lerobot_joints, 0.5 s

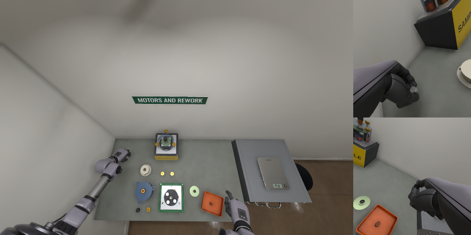R joints -44 -7 134 -2 -53 -7, 231 -251 246, 0 -1 -100, 100 0 0, 0, tips 32 78 94, 26 110 121, 5 41 64, -11 37 59, -27 36 54. L joints -22 24 83 32 -25 -11, 302 432 67, 0 0 -100, -100 4 0, 13, tips 15 -33 124, 22 -61 126, 5 -61 125, -12 -43 56, -28 -39 51. Torso joints 702. Base. Camera 223 21 1019, 47 15 -87, 31 -95 0
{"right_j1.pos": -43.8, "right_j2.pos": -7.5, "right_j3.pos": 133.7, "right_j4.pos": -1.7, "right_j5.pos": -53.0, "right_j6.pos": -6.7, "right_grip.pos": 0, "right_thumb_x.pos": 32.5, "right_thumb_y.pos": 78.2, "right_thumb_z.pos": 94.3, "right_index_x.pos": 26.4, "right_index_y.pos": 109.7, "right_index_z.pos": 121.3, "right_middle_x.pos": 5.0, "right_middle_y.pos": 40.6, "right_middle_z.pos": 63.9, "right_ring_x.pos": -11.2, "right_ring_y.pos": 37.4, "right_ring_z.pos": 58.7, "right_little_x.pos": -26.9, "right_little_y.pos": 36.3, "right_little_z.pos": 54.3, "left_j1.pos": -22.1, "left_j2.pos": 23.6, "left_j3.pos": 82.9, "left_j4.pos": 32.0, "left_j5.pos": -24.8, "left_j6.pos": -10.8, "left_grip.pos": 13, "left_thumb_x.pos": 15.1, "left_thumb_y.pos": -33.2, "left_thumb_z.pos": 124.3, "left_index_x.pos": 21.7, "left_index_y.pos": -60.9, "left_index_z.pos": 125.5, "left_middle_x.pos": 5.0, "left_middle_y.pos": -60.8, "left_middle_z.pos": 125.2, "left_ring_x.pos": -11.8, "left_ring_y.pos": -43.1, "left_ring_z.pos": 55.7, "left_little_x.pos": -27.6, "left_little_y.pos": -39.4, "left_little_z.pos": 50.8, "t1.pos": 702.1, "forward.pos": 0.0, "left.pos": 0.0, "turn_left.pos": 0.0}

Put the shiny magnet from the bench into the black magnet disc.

{"right_j1.pos": -43.9, "right_j2.pos": -7.5, "right_j3.pos": 133.7, "right_j4.pos": -1.7, "right_j5.pos": -53.0, "right_j6.pos": -6.7, "right_grip.pos": 0, "right_thumb_x.pos": 32.4, "right_thumb_y.pos": 78.1, "right_thumb_z.pos": 94.3, "right_index_x.pos": 26.8, "right_index_y.pos": 109.8, "right_index_z.pos": 121.3, "right_middle_x.pos": 5.0, "right_middle_y.pos": 40.1, "right_middle_z.pos": 64.1, "right_ring_x.pos": -11.1, "right_ring_y.pos": 37.9, "right_ring_z.pos": 58.4, "right_little_x.pos": -26.6, "right_little_y.pos": 36.3, "right_little_z.pos": 54.2, "left_j1.pos": -29.4, "left_j2.pos": 23.3, "left_j3.pos": 94.7, "left_j4.pos": 32.3, "left_j5.pos": -28.6, "left_j6.pos": -15.6, "left_grip.pos": 1, "left_thumb_x.pos": 16.1, "left_thumb_y.pos": -45.4, "left_thumb_z.pos": 120.3, "left_index_x.pos": 21.2, "left_index_y.pos": -55.3, "left_index_z.pos": 123.6, "left_middle_x.pos": 5.0, "left_middle_y.pos": -55.8, "left_middle_z.pos": 123.3, "left_ring_x.pos": -11.7, "left_ring_y.pos": -43.3, "left_ring_z.pos": 55.9, "left_little_x.pos": -27.3, "left_little_y.pos": -39.2, "left_little_z.pos": 50.9, "t1.pos": 702.1, "forward.pos": 0.0, "left.pos": 0.0, "turn_left.pos": 0.0}
